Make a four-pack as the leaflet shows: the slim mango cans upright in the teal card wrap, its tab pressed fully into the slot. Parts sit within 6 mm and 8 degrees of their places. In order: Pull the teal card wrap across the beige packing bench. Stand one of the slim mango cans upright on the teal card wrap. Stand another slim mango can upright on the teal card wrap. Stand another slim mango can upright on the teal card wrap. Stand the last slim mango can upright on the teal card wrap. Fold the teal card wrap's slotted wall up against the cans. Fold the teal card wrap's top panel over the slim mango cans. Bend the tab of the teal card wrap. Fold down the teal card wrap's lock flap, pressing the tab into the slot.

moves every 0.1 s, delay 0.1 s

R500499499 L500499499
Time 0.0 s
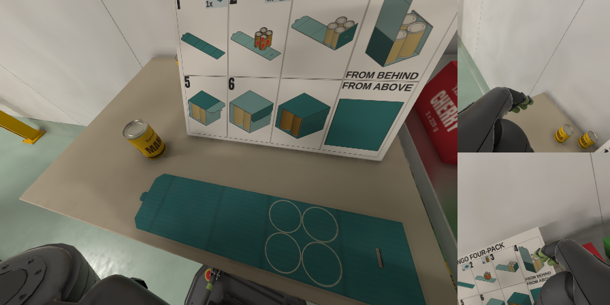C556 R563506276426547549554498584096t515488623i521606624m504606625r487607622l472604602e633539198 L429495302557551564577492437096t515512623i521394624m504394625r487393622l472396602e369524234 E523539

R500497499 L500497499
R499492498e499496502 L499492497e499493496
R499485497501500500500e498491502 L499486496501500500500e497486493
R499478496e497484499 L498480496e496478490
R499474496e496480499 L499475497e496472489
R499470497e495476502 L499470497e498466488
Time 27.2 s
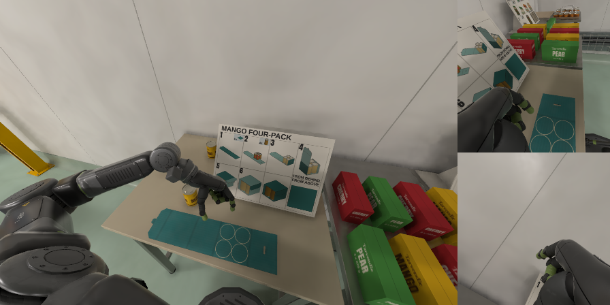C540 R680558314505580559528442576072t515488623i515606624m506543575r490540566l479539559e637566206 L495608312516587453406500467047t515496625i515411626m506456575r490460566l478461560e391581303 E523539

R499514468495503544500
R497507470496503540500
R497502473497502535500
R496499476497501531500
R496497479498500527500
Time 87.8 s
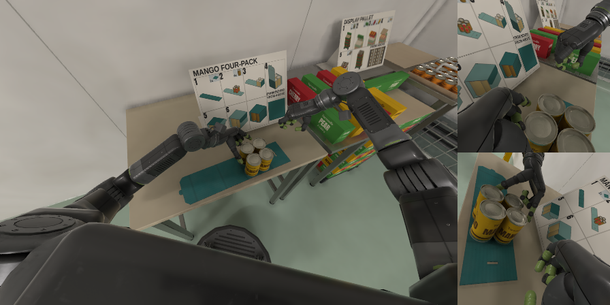C556 R565617359495600500401495516018t517525606i517570608m506544575r490540566l479539560e609580285 L519620338566571475464500407072t515512623i515394624m506457574r490460566l478461559e414613289 E512554

L486470499501499502500t500487501i500511501
L471472499502499504500t500496500i500505500
L457481497502498507500t500494499i500504499
L448486497502498508500i500505498
L445489497502498509500t500494496i500510490
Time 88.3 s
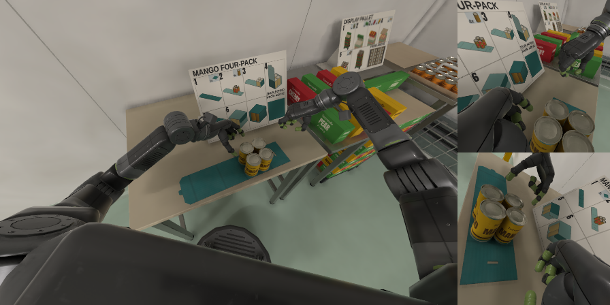C556 R565617359495600500401495516018t517525606i517570608m506544575r490540566l479539560e608580285 L509611338563574477466500406053t515499625i515407625m506457575r490460566l478461559e407607290 E512554

L444490498503498510500t500495493i500506493
L445491501503498510500t500491486i500504493
L446492503503498510500t500493488i500504493
L446493507503497510500t500495491i500504492
L446494510503497510500t500496495i500504493
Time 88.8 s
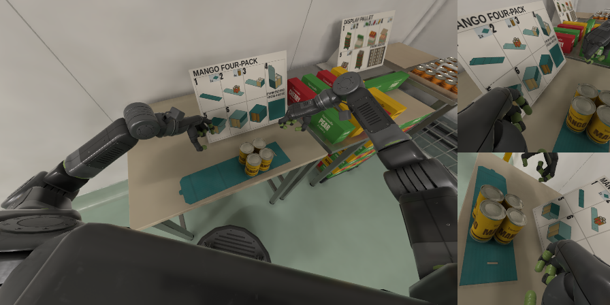C556 R565616359495600500401495516018t517525606i517570608m506544575r490540566l479539560e609580285 L483607339551584483470499405034t516487611i516418614m506457575r490460566l478461559e388592283 E512554

L446495514503497511500t500496497i500504496
L447497517503498511500t500498499i500501500
L448498519503498511500t500493498i501507498m500500498r500500499
L448498521504497511500t500498500i500502500m500500499r500501500
L459498517503497509500t501496500i501504499r500501500
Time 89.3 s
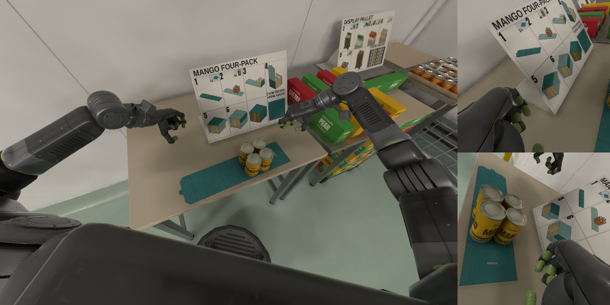C556 R566616359495600500401495516018t517525606i517570608m506544575r490540566l479539560e609580285 L458606346537592489474499403026t516481606i516424608m507457574r490460566l478461559e375573275 E512554

L477498509t501490498i501510497m500500498r500500498l501500498
Lt500501500i500501500m500500501r500499500l501500501
Lt501496499i501505499m500500499r500499499l500500499
Lt500505501i499495502m500500502r500500502l500500501
Lr500500501l500500501
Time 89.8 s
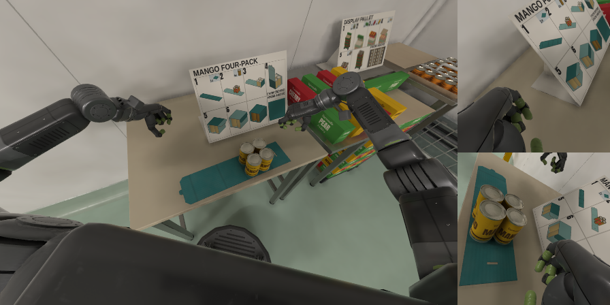C556 R566616359495600500401495516018t517525606i517570608m506544575r490540566l479539560e609580285 L446606351530595492476500403017t517476606i517431606m507457573r490460565l479461559e373565272 E512554

hold
hold
L502499498
hold
hold
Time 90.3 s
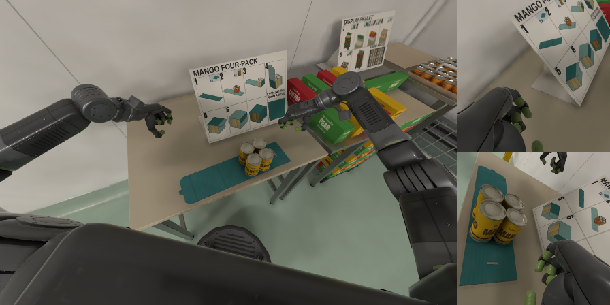C556 R566616359495600500401495516018t517525606i517570608m506544575r490540566l479539560e609580285 L447606350530595492476500403021t517479606i517428608m507457575r490460566l479461560e373565272 E512554

hold
hold
B498495505
B496487513
B493476523
B490466531
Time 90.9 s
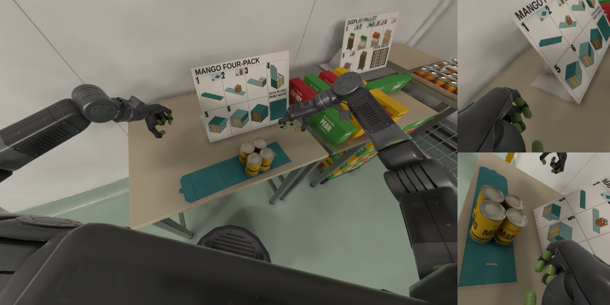C556 R566616359495600500401495516018t517525606i517570608m506544575r490540566l479539560e610580284 L447606350530595492476500403021t517479606i517428608m507457575r490460566l479461560e374565273 E512554

B488457540
B486449548
B485443555
B483437560
B483432564
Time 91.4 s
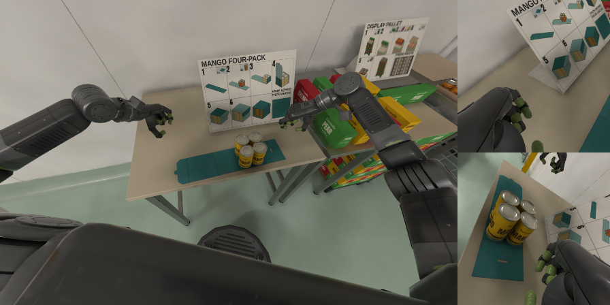C556 R566616359495600500401495516018t517525606i517570608m506544575r490540566l479539560e608580284 L447606350530595493476500403021t517479606i517428608m507457575r490460566l479461560e372566277 E512554

B482430566
B482430566
B482430566
B483433564
B484437560
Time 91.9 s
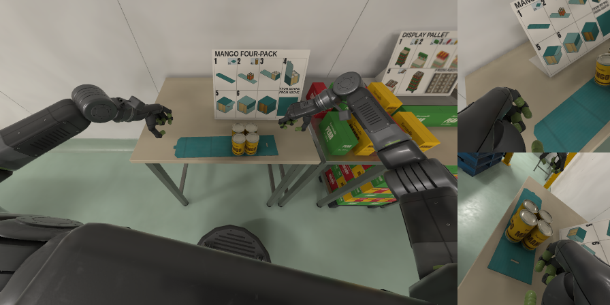C555 R566616360495600501401495516018t517525606i517570608m506544575r490540566l479539560e609580286 L447605351530595493476500403021t517479606i517428608m507457575r490460566l479461560e373565273 E512554

B485442555
B486448549
B488455543
B490465533
B492475524
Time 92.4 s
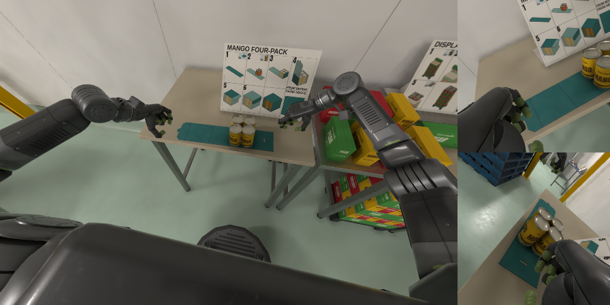C555 R565616360495600501401495516018t517525606i517570608m506544575r490540566l479539560e608580286 L446605351530595493477500403021t517479606i517428608m507457575r490460566l479461560e372565273 E512554

B495485515
hold
hold
hold
L500499500
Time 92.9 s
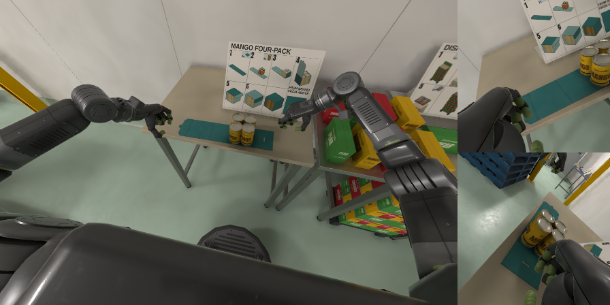C556 R566616359495600500401495516018t517525606i517570608m506544575r490540566l479539560e609580285 L447606350530595492477500403021t517479606i517428608m507457575r490460566l479461560e373565272 E512554

hold
hold
hold
hold
R487517499500501500500 L498510514501500502500
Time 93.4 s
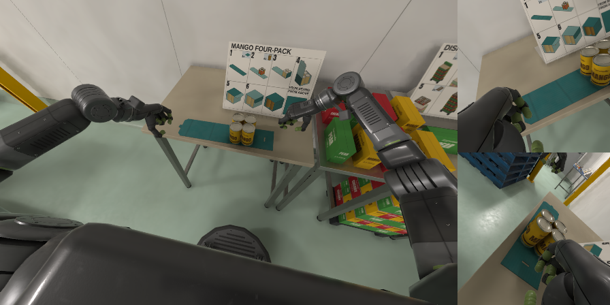C556 R566616359495600500401495516018t517525606i517570608m506544575r490540566l479539560e609580285 L447605351530595493476500403021t517479606i517428608m507457575r490460566l479461560e373566272 E512554

R474535499500503500500 L496522528501499505500
R463550499500503500500 L496531539501499507500
R465546501501504500500 L495531540502499507500
R476531500 L495530540502500507500
R490513499 L495530539503499507500
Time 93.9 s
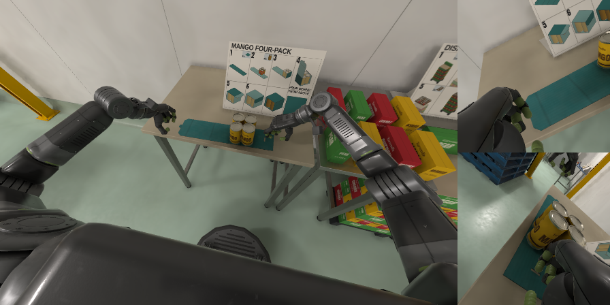C556 R553633359495600501402495521018t517525606i517570608m506544575r490540566l479539560e603588284 L445617365523597494477499403021t517479606i517428608m507457575r490460566l479461560e381580280 E512554

L496530539503499508500
L495531539503499508500
L495530539502499508500
R501499499 L494529537502499507500
L496519525
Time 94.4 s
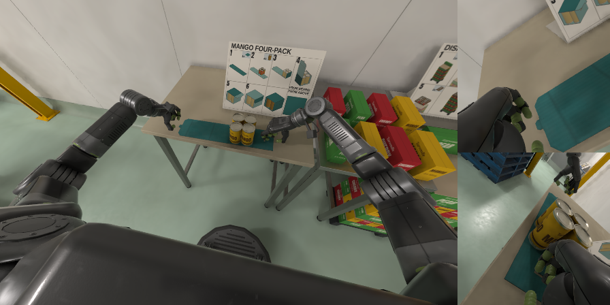C556 R552635360495600501402495521018t517525606i517570608m506544575r490540566l479539560e602590284 L442632383511599496478499402021t517479606i517428608m507457575r490460566l479461560e393591291 E512554

hold
hold
L500498498
hold
hold
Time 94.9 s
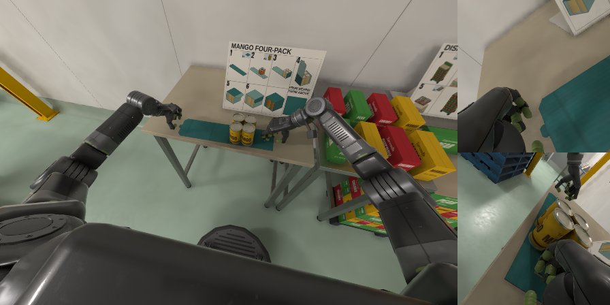C556 R552635359495600501402495521018t517525606i517570608m506544575r490540566l479539560e602590284 L441635388509600498479500402021t517479606i517428608m507457575r490460566l479461560e397593295 E512554

hold
R501499500 L500498500
L500498500
hold
hold
R499505500
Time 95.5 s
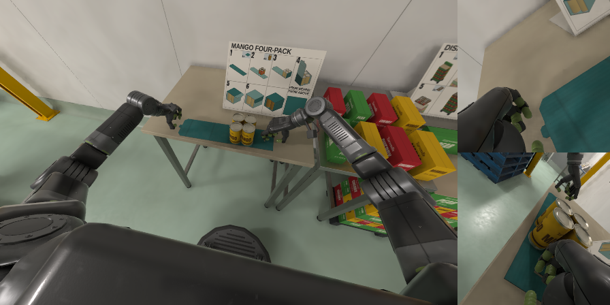C556 R552635360495600501402495521018t517525606i517570608m506544575r490540566l479539560e602590284 L441635388509600498479500402021t517479606i517428608m507457575r490460566l479461560e397593295 E512554

R497512500
R496515500
R496512499
R496507500
R496503500
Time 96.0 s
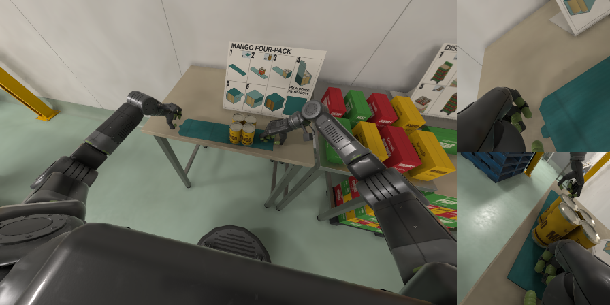C556 R550640360495600501402495521018t517525606i517570608m506544575r490540566l479539560e600592285 L441635388509600498479500402021t517479606i517428608m507457575r490460566l479461560e397593295 E512554

R495501500
R494500500
R494498500
R496495500
R497493499
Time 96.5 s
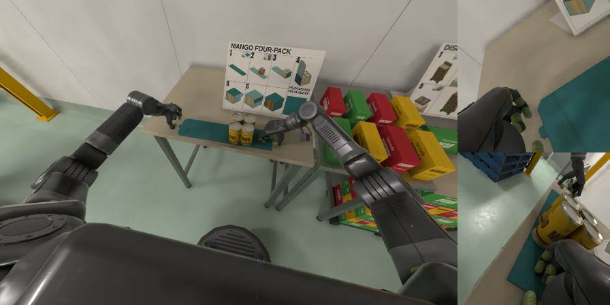C556 R548641361495600501402495521018t517524607i517569607m506544575r490540566l479539560e598592285 L440635388509600498479500402021t517479606i517428608m507457575r490460566l479461560e397593295 E512554

R498491499
R498490499
R498489499t500502498
R497486500
R495484500t499502498
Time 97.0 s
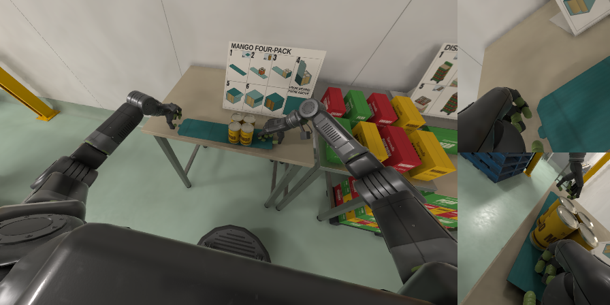C556 R548638361495600501402495521019t517523607i517570608m506544575r490540566l479539560e599591286 L440635388509600498479500402021t517479606i517428608m507457575r490460566l479461560e397593295 E512554

R494482501
R493483500t499502499e501491505
R492483501500500502500
R491483501501500504500
R491484501502500507500
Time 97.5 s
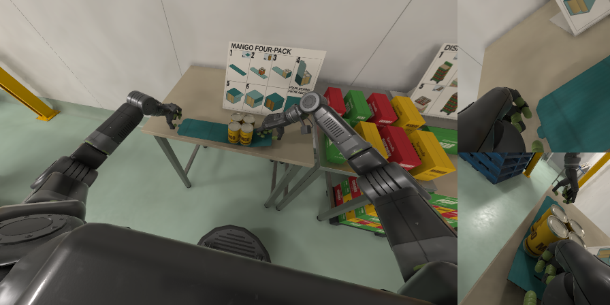C556 R546631361495600501402495521018t517524606i517570608m506544575r490540566l479539560e600588287 L440635388509600498479500402021t517479606i517428608m507457575r490460566l479461560e397593295 E512554

R491485501502500511500
R491486501503500513500t499502499
R491488501503500514500
R493492500502499510500t500502500
hold
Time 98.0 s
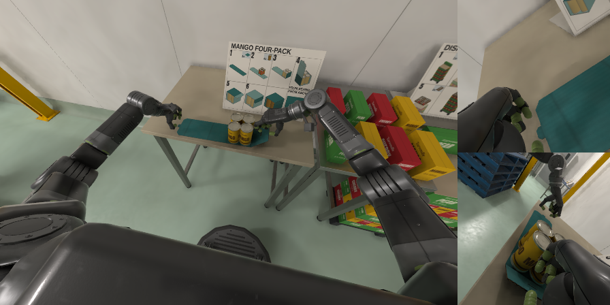C556 R541624362479598505405479521017t517525605i517570608m506544575r490540566l479539560e600590286 L440635388509600498479500402021t517479606i517428608m507457575r490460566l479461560e397593295 E512554

Rt500501501
hold
hold
R510500497499502498500t500501502
R521500495498503497500
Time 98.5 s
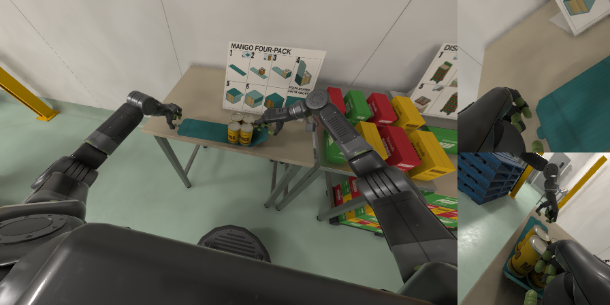C556 R540623362475597505406474520017t517525606i517570608m506544575r490540566l479539560e599591286 L440635388509600498479500402021t517479606i517428608m507457575r490460566l479461560e397593295 E512554

R527500494496507497500t500500501
R524499495495511499500t500499500
R518501497493516500500t500499499
R514502499492518501500
R511503500492519502500
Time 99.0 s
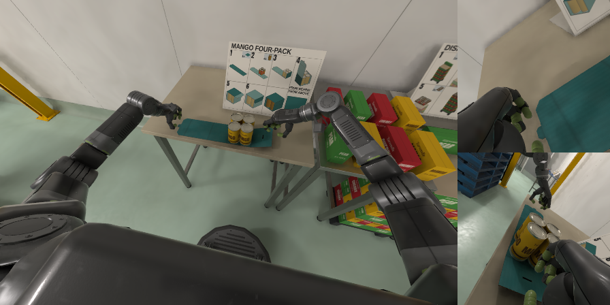C556 R550624361478598501410480538017t517525607i517570608m506544575r490540566l479539560e605590281 L440635388509600498479500402021t517479606i517428608m507457575r490460566l479461560e397593295 E512554

R512503501492520502500
R512503500492520502500
R512503500491520502500
R512503500491520503500e510499491
R512503500492520502500e510498491
